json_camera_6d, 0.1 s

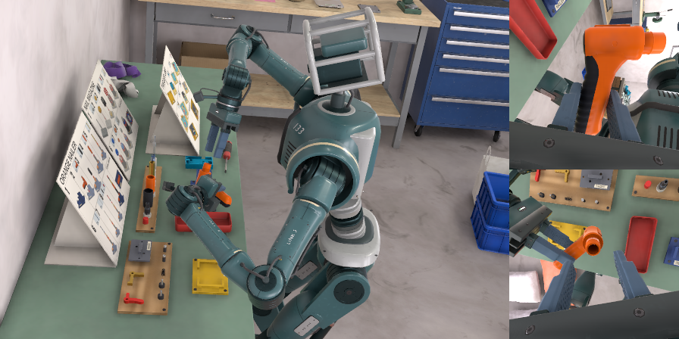R -112 -53 1845, -30 93 20, -45 -32 83, 48. L -103 67 1833, 36 -5 93, 51 -83 -24, 31. Base. Camera 1961, 11 -87 -48
{"right": {"position": [-0.112, -0.053, 1.845], "rotation": [-0.840, -0.154, -0.520, -0.454, -0.324, 0.830], "gripper": 0.048}, "left": {"position": [-0.103, 0.067, 1.833], "rotation": [-0.784, -0.557, 0.274, 0.505, -0.829, -0.239], "gripper": 0.031}, "base": [0.000, 0.000, 0.000]}

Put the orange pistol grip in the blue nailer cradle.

{"right": {"position": [-0.112, -0.051, 1.845], "rotation": [-0.835, -0.158, -0.528, -0.461, -0.324, 0.826], "gripper": 0.048}, "left": {"position": [-0.103, 0.065, 1.833], "rotation": [-0.785, -0.558, 0.270, 0.507, -0.828, -0.239], "gripper": 0.000}, "base": [0.000, 0.000, 0.000]}
